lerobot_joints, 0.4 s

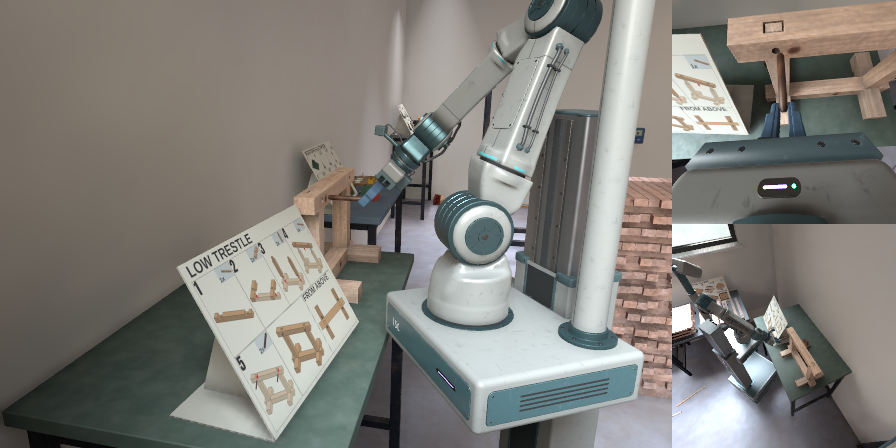R joints 12 -23 -78 142 35 25 88, 135 -352 254, 58 -36 -73, -52 -86 1, 11. Torso joints 507. Base. Camera 541 771 526, -27 -92 -27, -96 29 0
{"j1.pos": 11.8, "j2.pos": -23.4, "j3.pos": -78.0, "j4.pos": 141.9, "j5.pos": 34.7, "j6.pos": 24.7, "j7.pos": 88.0, "grip.pos": 10, "t1.pos": 507.2, "forward.pos": 0.0, "left.pos": 0.0, "turn_left.pos": 0.0}

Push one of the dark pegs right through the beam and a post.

{"j1.pos": 9.8, "j2.pos": -24.1, "j3.pos": -79.3, "j4.pos": 142.5, "j5.pos": 35.2, "j6.pos": 23.9, "j7.pos": 87.3, "grip.pos": 0, "t1.pos": 507.2, "forward.pos": 0.0, "left.pos": -0.1, "turn_left.pos": 0.0}
